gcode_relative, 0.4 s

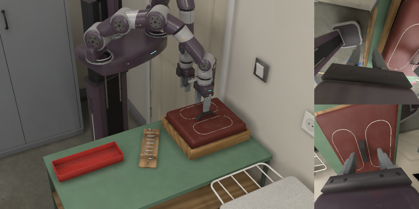R 512 34 159, -1 0 -100, -95 32 1, 62. L 334 118 133, 0 0 -100, 94 -33 0, 36. Base. Camera 1450 -1190 1257, -57 57 -58, 70 71 1

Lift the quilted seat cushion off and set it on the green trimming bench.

T1 G91 G1 X-1.6 Y0.5 Z0.9
T2 G91 G1 X-1.6 Y0.4 Z0.5
M100 (base) 24.4 0.7 1.5
